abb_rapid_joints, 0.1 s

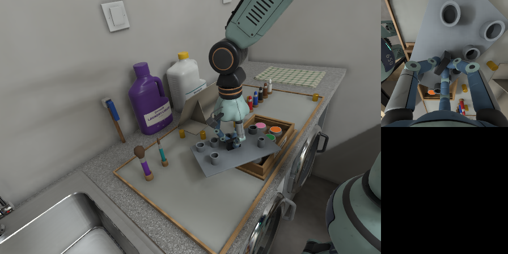R joints -10 7 126 -1 41 41, 353 65 99, -1 0 -100, 87 -49 -1, 10, tips 0 -18 147, 8 7 144, -9 7 144. Torso joints 296. Base. Camera 96 469 475, 61 -58 -55, -75 -65 -15
MoveAbsJ [-10.2,7.2,126.0,-1.4,40.7,40.8], vmax, fine, tool0;
g_MoveTo 9.9;
Set_thumb [0.0,-17.6,147.2];
Set_index [7.9,6.8,144.1];
Set_middle [-8.6,6.7,143.9];
Set_torso [295.7];
Set_base [0.0,0.0,0.0];

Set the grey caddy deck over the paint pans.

MoveAbsJ [-5.8,5.8,127.7,-0.8,40.4,26.5], vmax, fine, tool0;
g_MoveTo 0.0;
Set_thumb [0.0,0.9,137.7];
Set_index [7.5,-5.6,140.6];
Set_middle [-9.1,-4.6,140.8];
